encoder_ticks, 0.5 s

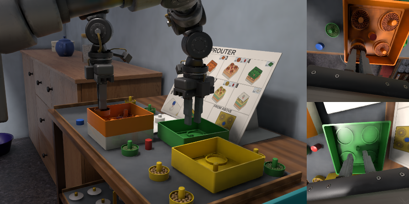R joints 109 13 -121 80 -67 23 -121, 601 -161 82, 0 0 -100, 99 13 0, 25. L joints 114 0 -104 116 -67 16 19, 393 4 113, 0 0 -100, -13 -99 0, 10. Torso joints 643. Camera 99 -833 341, 47 85 -24, 88 -48 1
3284,2197,676,2955,1283,2305,670,25,3346,2045,861,3364,1289,2225,2260,10,643

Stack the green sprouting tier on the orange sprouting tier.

3284,2196,675,2953,1283,2306,669,25,3327,2042,850,3364,1293,2202,2260,0,644
